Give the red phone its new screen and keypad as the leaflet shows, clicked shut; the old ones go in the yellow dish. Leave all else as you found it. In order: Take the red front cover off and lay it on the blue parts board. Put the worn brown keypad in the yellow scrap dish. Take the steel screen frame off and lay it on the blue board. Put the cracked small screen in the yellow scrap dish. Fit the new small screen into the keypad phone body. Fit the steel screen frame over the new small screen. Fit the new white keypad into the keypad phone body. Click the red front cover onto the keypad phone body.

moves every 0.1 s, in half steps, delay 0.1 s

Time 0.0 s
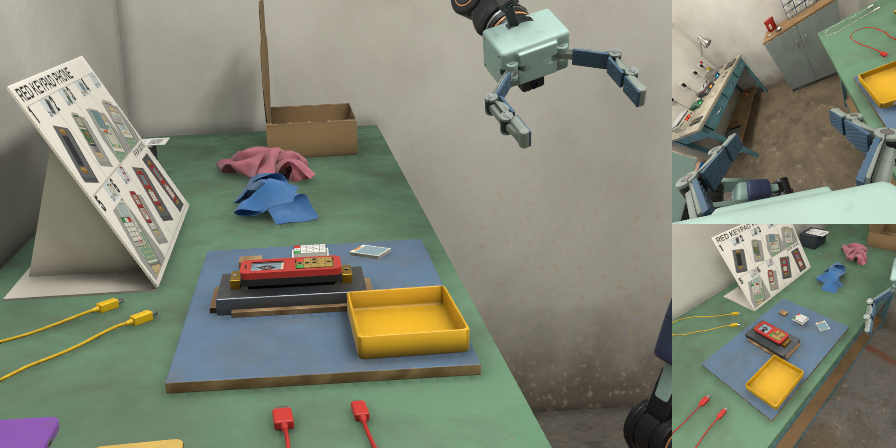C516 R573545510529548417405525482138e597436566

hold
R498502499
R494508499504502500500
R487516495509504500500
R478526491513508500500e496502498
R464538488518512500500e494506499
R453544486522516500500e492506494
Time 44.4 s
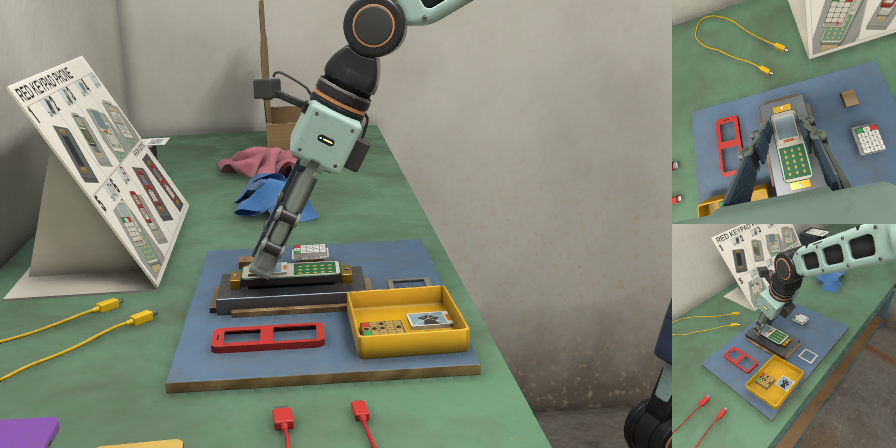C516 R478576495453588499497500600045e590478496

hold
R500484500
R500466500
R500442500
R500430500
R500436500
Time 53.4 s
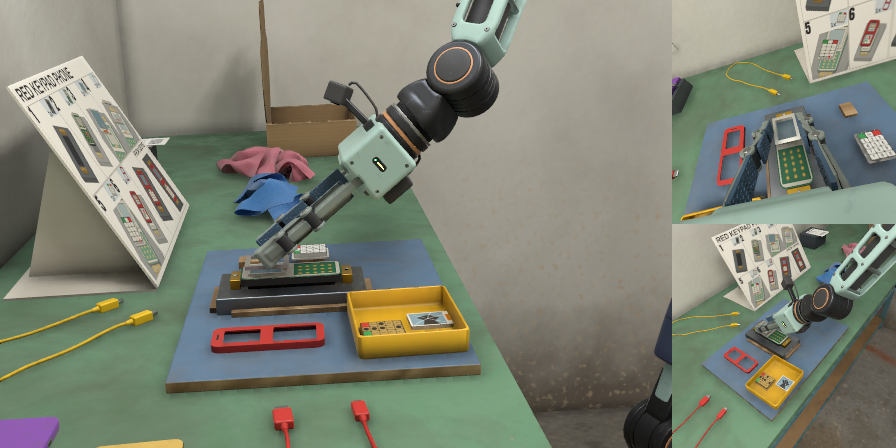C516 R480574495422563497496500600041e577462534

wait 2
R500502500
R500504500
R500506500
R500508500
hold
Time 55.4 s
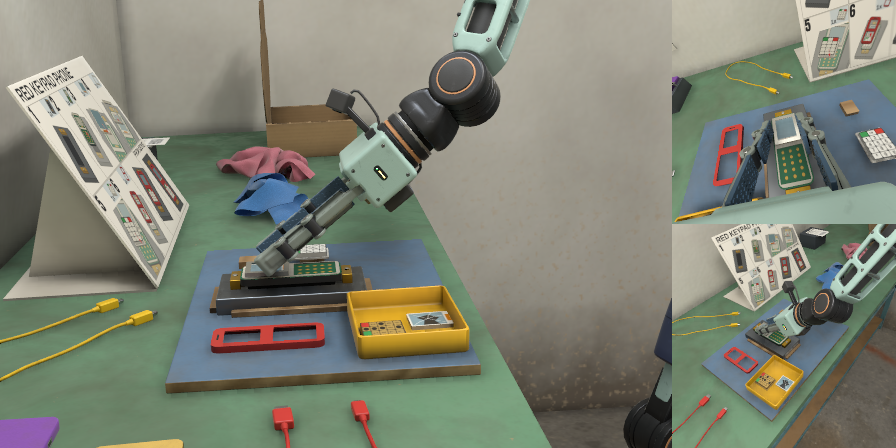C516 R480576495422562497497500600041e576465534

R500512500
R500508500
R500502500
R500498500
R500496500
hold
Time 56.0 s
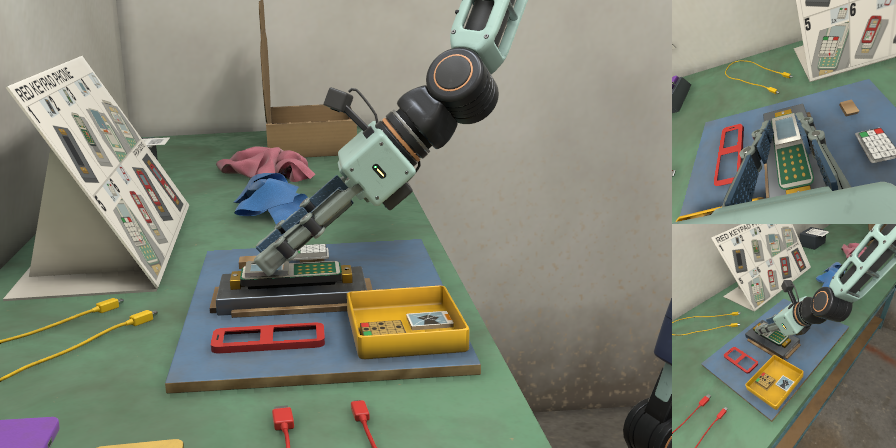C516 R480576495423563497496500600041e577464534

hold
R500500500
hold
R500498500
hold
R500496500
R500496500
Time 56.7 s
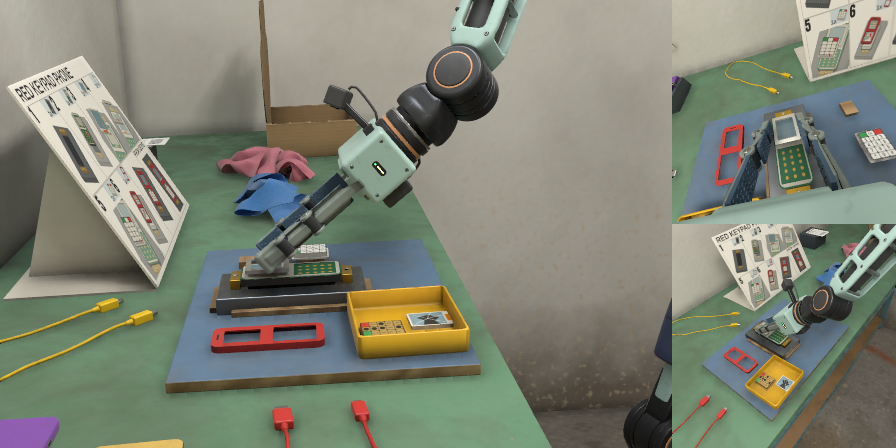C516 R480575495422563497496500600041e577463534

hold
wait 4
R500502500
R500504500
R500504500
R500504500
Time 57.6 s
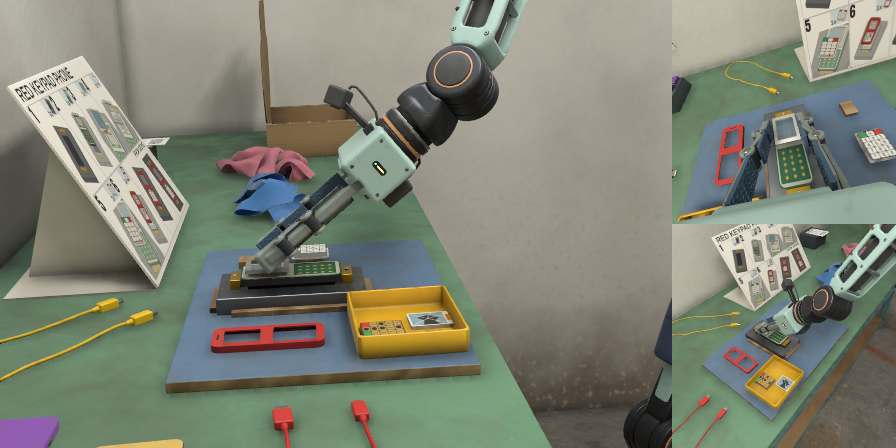C516 R480575495422563497496500600041e577463534

R500506500
R500506500
hold
R500504500
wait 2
R500506500
R500508500
R500512500
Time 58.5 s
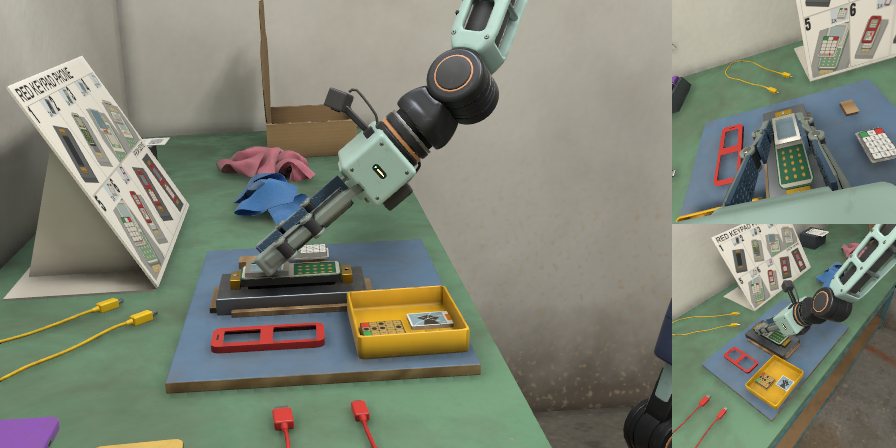C516 R480576495422563497497500600041e576464534

R500516500
R500518500
R500520500
hold
hold
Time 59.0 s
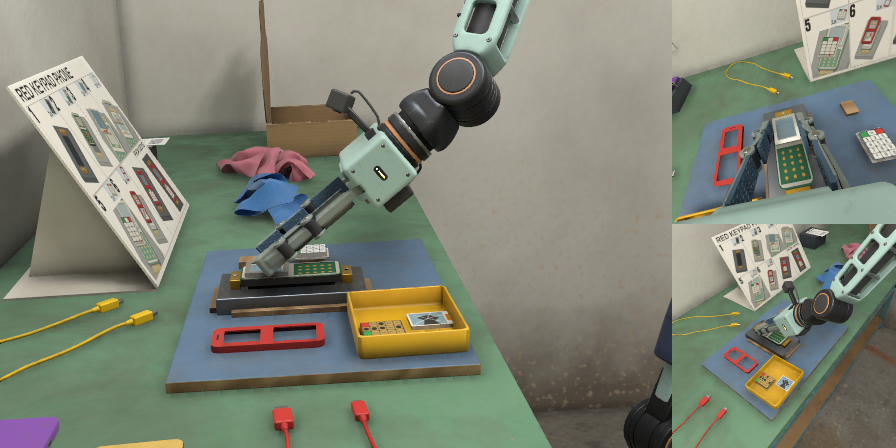C516 R480576495421562497497500600041e576465534

hold
R500512500
R500508500
R500502500
R500496500
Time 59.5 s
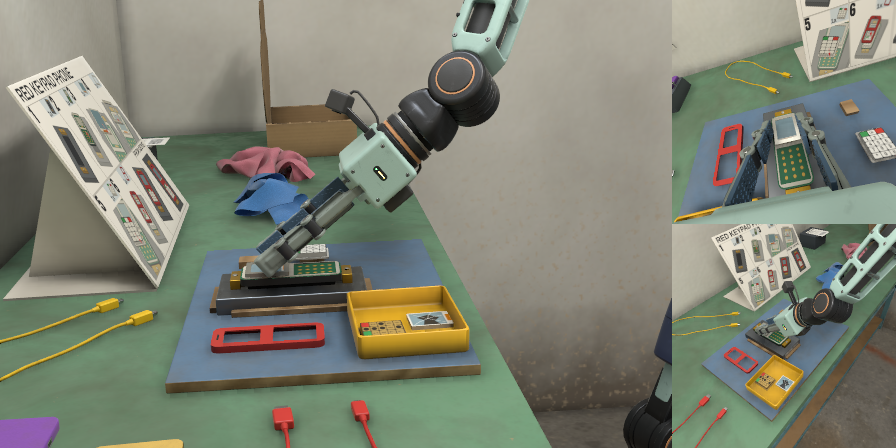C516 R480576495422563497497500600041e576464534

hold
hold
R500498500
R500500500500500500511
hold
hold
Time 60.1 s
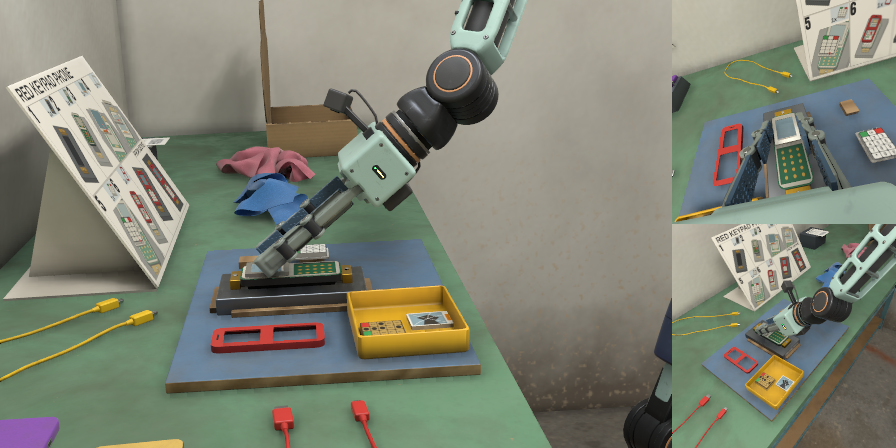C516 R480576495422563497497500600048e576464534

hold
hold
hold
R500488500
R501474503500500500495
R508462520
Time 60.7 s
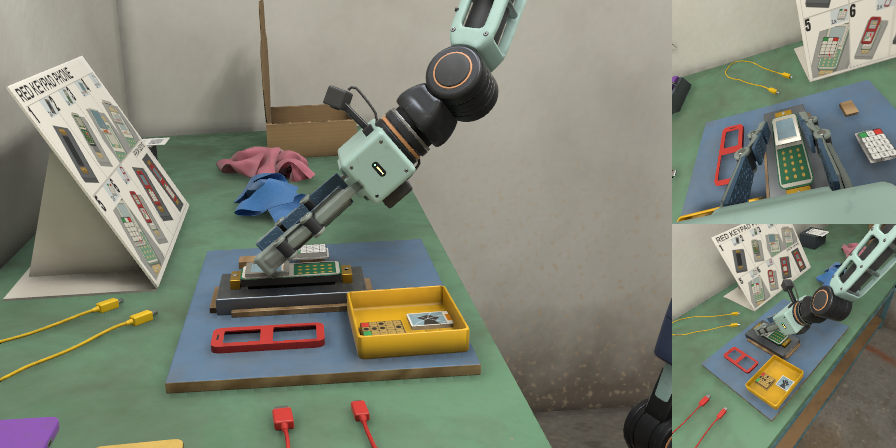C516 R480573495423563497496500600051e577462535

R514460541
R522474566499500502500
R528492585
R530500593e510474562
R532502594
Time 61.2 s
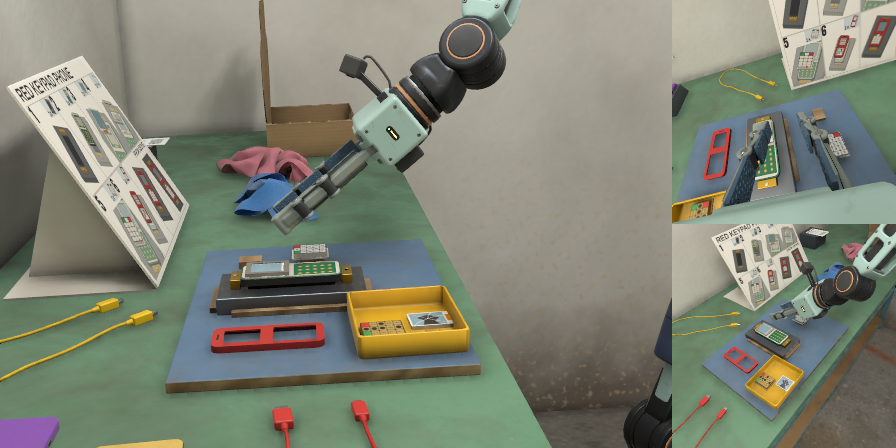C516 R487568514422562497496500600047e581452548

R530510584501500503500
R524522569
R513534541
R504540514
R500534500
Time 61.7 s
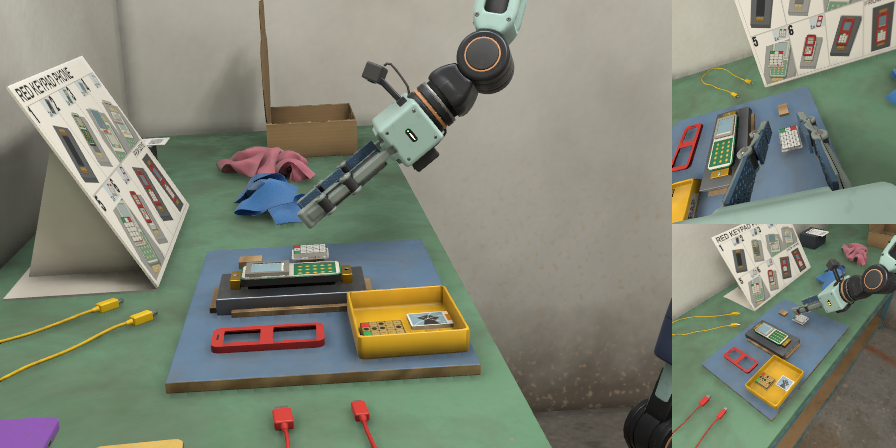C516 R492574529421561497496500600047e579455560

R501524498
R500510500
hold
hold
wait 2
R500506500
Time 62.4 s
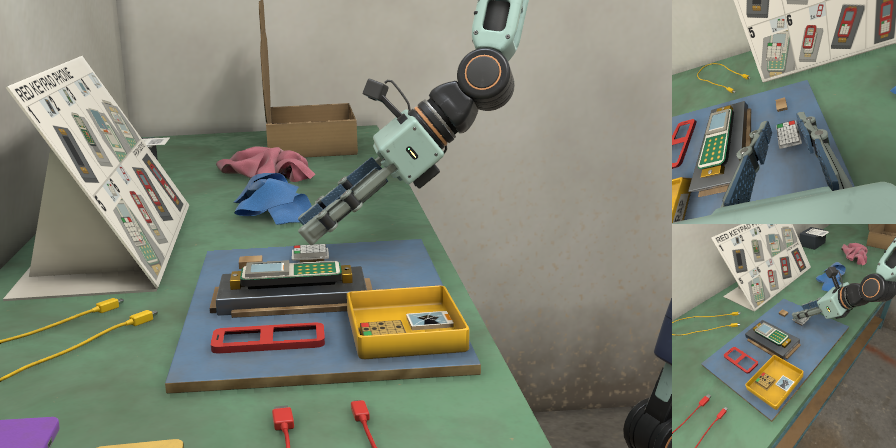C516 R492577529421561497496500600047e578457560

R500514500
R500516500
R502514501
R502514501
R500512500
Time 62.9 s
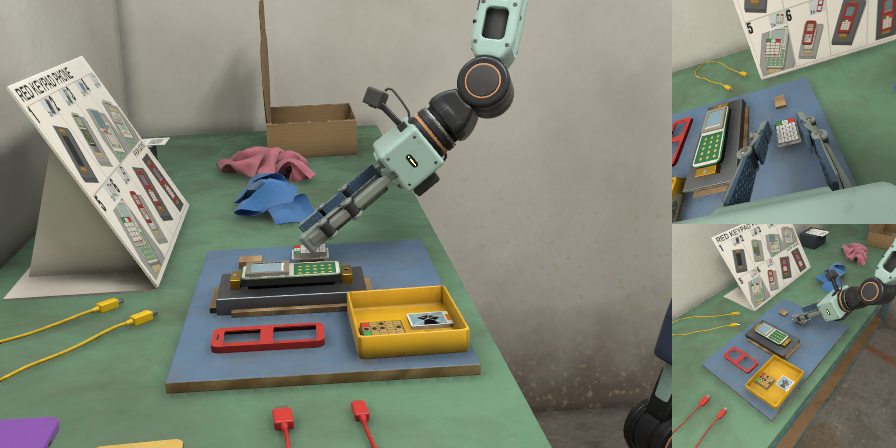C516 R492580529421561497496500600047e576460560

hold
R500502500
hold
hold
R500500500500500500478
hold
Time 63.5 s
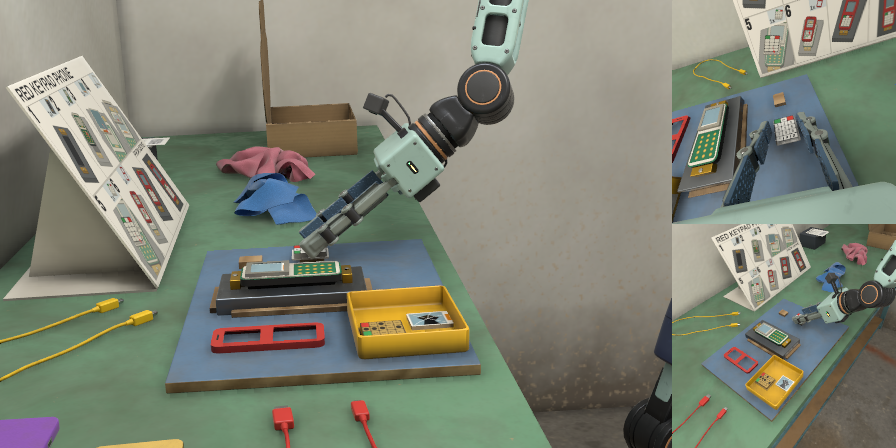C516 R492582529421561497496500600047e576461560

hold
hold
hold
hold
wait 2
R500488500
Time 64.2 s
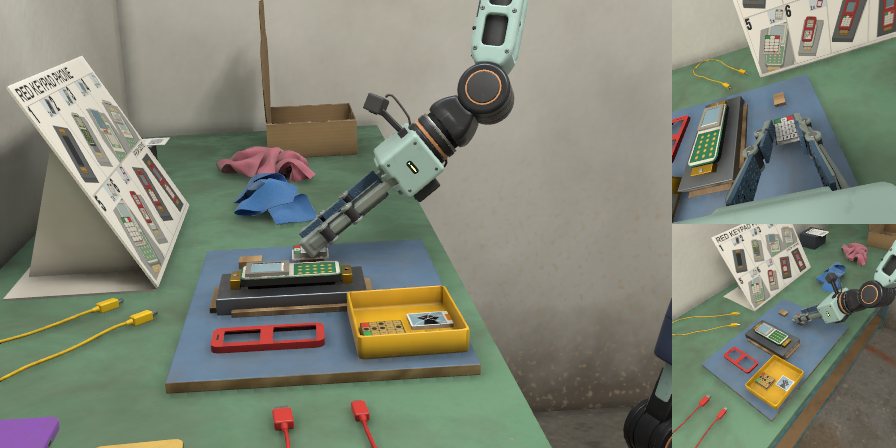C516 R492582529421561497496500600035e576461560

R500474500
R501454498
R501442489
R501452460e524460458
R502470427e513478437
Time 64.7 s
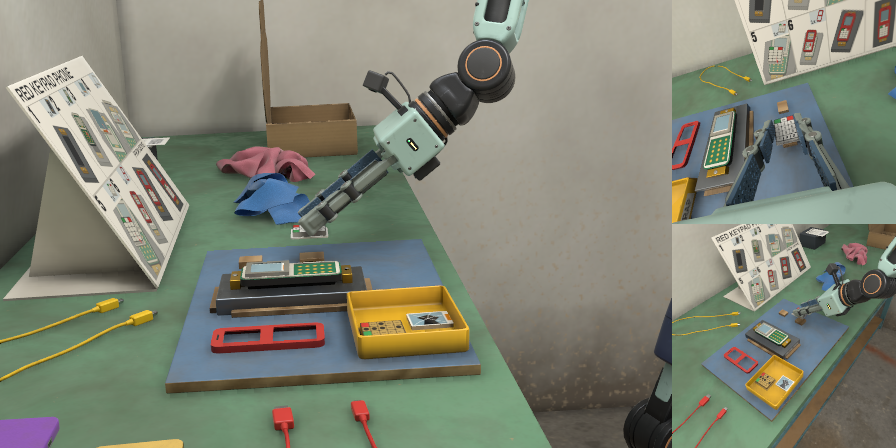C516 R492571527421561497496500600035e581452557

R504488407
R505496401
R506500406
R505502412
R503512438
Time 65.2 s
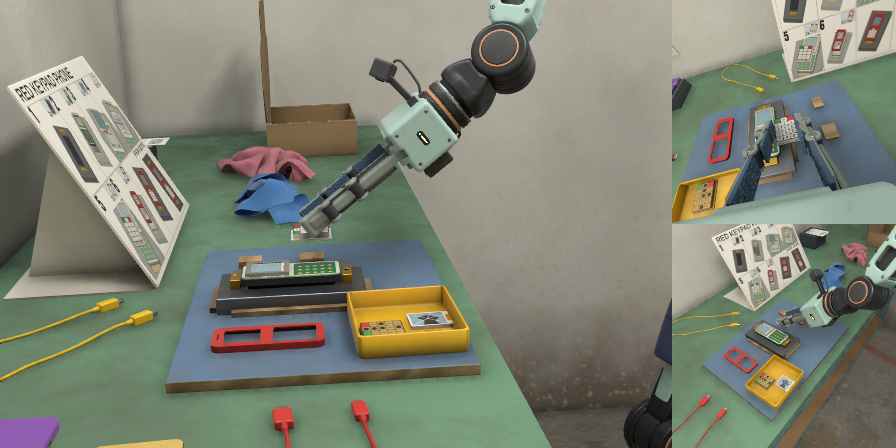C516 R494569502421562497497500600035e581453539

R503522465
R500524487
R499518497
R500510500
hold
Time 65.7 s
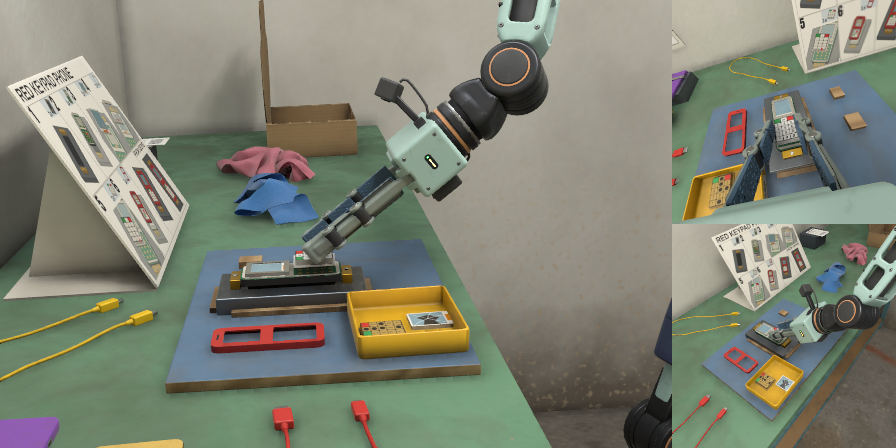C516 R494574496421562497496500600035e579458536

hold
R499500502
hold
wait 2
R499504502504500505500
R498508504507500508500
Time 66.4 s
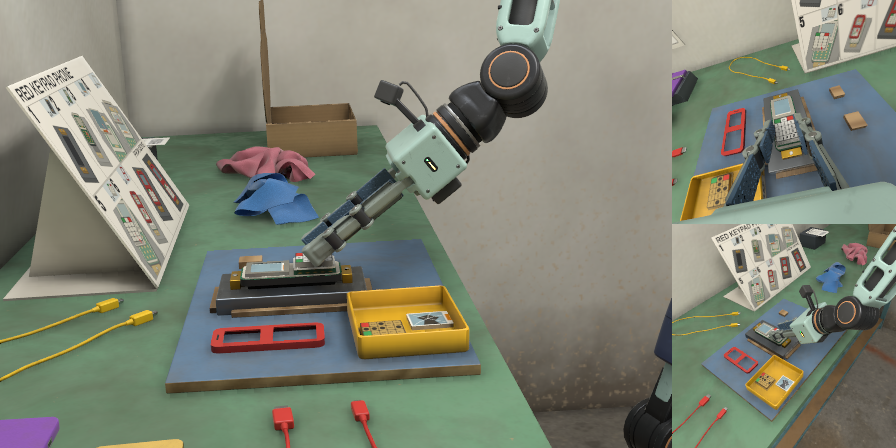C516 R494574496420561498496499600035e579459536

R499508502
R501506498
R502502496
R503502495
R505502496
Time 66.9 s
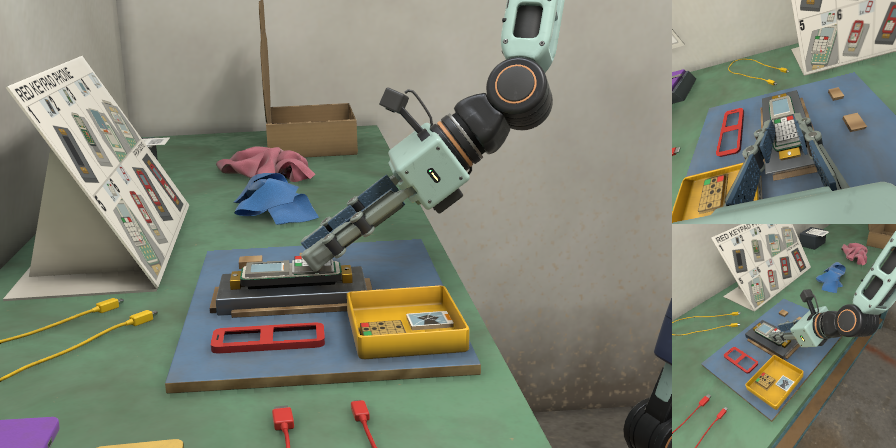C516 R494575496419559499497497600035e578460534

R505502496
R503502499499500497500
R500502500497500494500
R499502502494500495500
R499502502
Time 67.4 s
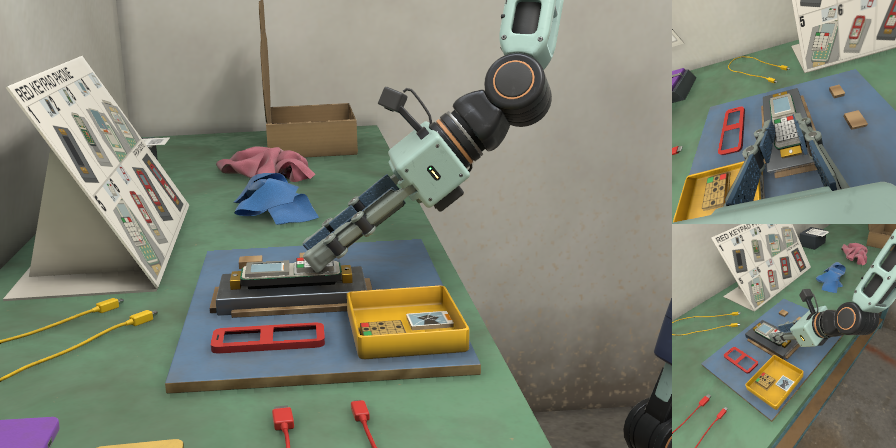C516 R494576496421561498496499600035e578459536

R499502502498500499500
hold
hold
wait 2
R499502502500500500512
hold
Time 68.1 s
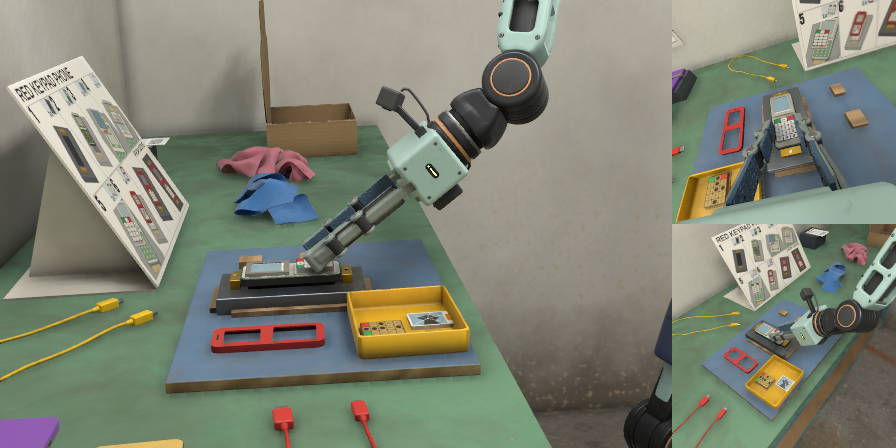C516 R494576496421561497496500600035e578460536

hold
hold
hold
hold
R500486500
R498470495500500500515
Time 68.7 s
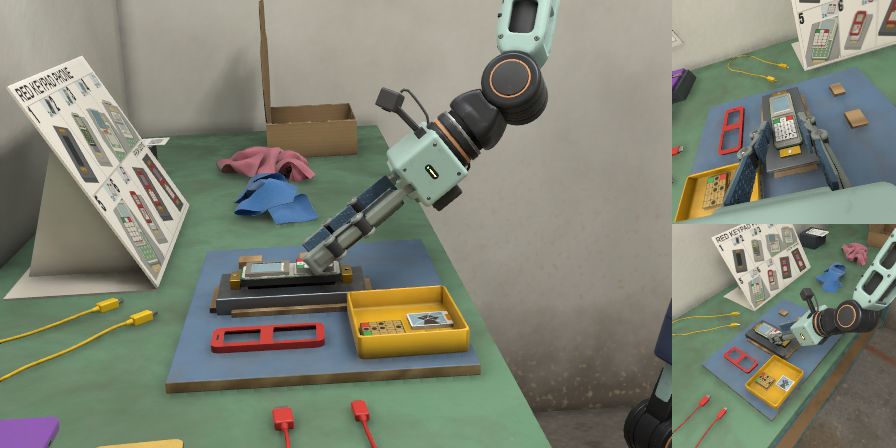C516 R494576496421561497496500600047e579459536

R491460475
R482462452
R472478429501500503500
R466492410
R464502402501500503500
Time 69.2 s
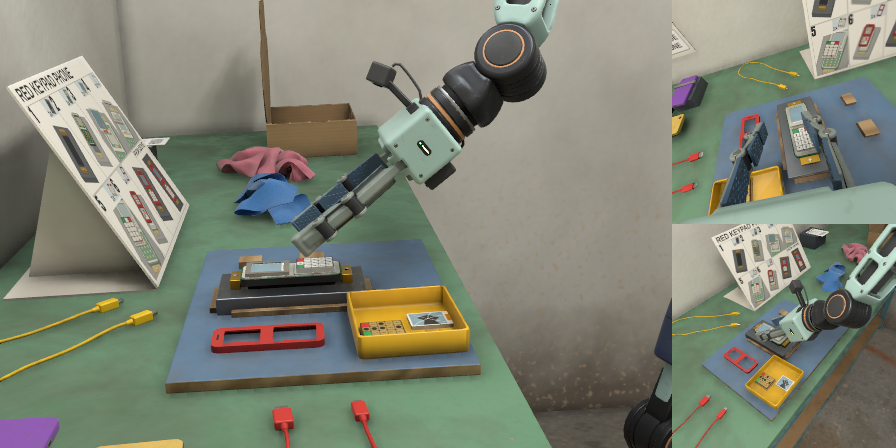C516 R489568484420561497496500600062e581459528

R465504407500500504500
R473522427
R481544450
R491554475
R498550495
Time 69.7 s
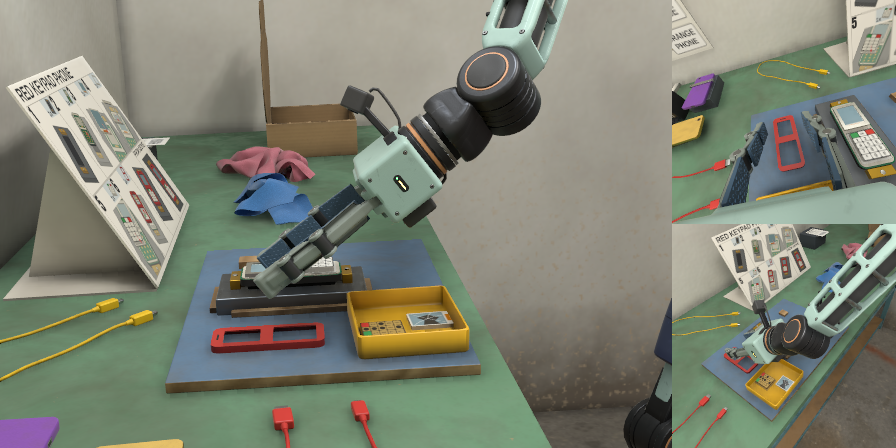C516 R482574465420560498497500600062e578474516

R502538501
R500526500
R500514500
hold
hold
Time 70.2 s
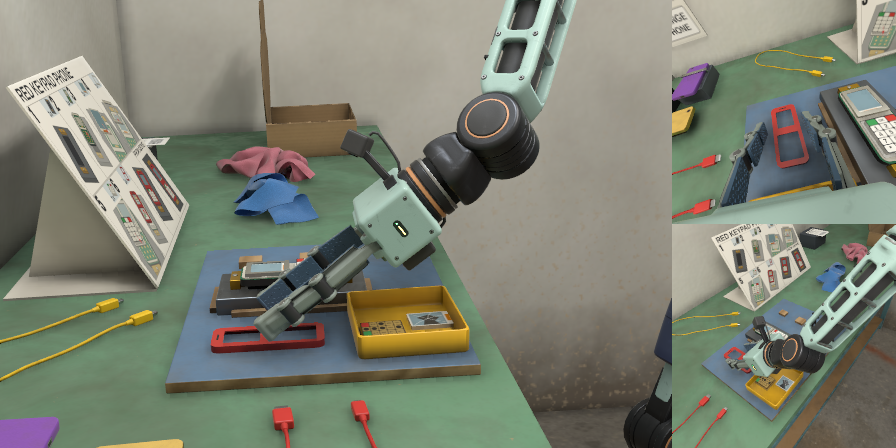C516 R482582464419559497497500600062e577479515

hold
hold
R499506502
R499512502
R499516502
R502514501
